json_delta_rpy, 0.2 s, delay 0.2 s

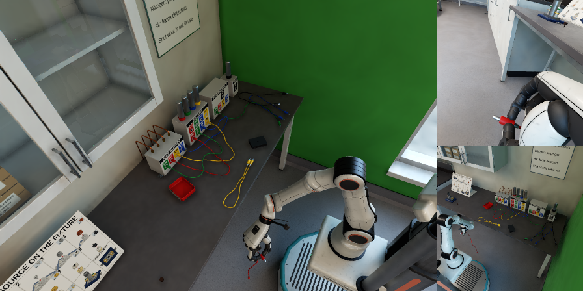R 393 244 719, -32 19 -93, 50 87 0, 0, tips 26 52 153, 27 80 155, 9 64 89, -14 61 80, -31 59 72. Base. Camera 256 697 2049, 39 -55 -73, -86 -51 -7

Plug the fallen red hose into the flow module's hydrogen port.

{"arm": {"position": {"x": 0.3, "y": 0.0, "z": 18.7}}}
